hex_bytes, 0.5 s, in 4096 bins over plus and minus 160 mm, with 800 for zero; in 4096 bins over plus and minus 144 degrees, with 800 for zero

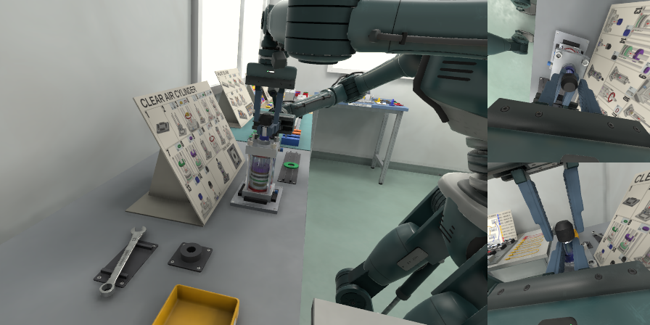R 66 177 677, -32 1 -95, -95 0 32, 15. L 66 144 672, -2 100 0, -98 -2 20, 36. Base. Camera 1143, 3 37 93, 100 -7 0

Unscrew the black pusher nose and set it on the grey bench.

800800800800800800FF07FD7FF7FF8037FAA15ACA800800800
